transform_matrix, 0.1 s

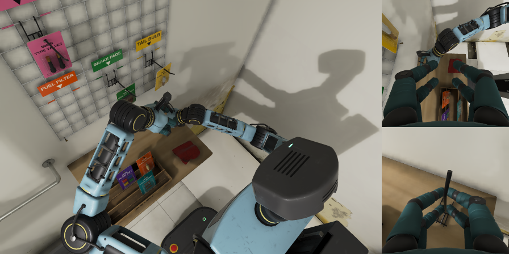R 588 -100 853, 64 32 -70, 41 -91 -5, 0, tips 19 -6 131, 19 7 130, -19 8 131, -19 -7 131. L 451 -18 1121, 5 -65 -76, -100 -3 -4, 25, tips 19 21 131, 19 -21 131, -19 -21 131, -19 21 131. Base. Camera 148 285 1818, 29 -42 -86, -66 -73 14
right matrix: 0.650 0.412 0.639 0.588 0.257 -0.910 0.325 -0.100 0.715 -0.047 -0.698 0.853; gripper: 0.000; thumb: 0.019 -0.006 0.131; index: 0.019 0.007 0.130; middle: -0.019 0.008 0.131; ring: -0.019 -0.007 0.131
left matrix: -0.001 -0.999 0.050 0.451 -0.760 -0.031 -0.649 -0.018 0.650 -0.038 -0.759 1.121; gripper: 0.025; thumb: 0.019 0.021 0.131; index: 0.019 -0.021 0.131; middle: -0.019 -0.021 0.131; ring: -0.019 0.021 0.131
base: 0.000 0.000 0.000

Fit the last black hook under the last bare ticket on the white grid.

right matrix: 0.651 0.411 0.639 0.588 0.257 -0.910 0.324 -0.100 0.715 -0.047 -0.698 0.853; thumb: 0.019 -0.003 0.130; index: 0.019 0.003 0.129; middle: -0.019 0.002 0.129; ring: -0.019 -0.001 0.128
left matrix: -0.017 -0.998 0.057 0.442 -0.777 -0.022 -0.629 0.005 0.629 -0.055 -0.775 1.079; index: 0.019 -0.021 0.132; middle: -0.019 -0.021 0.132
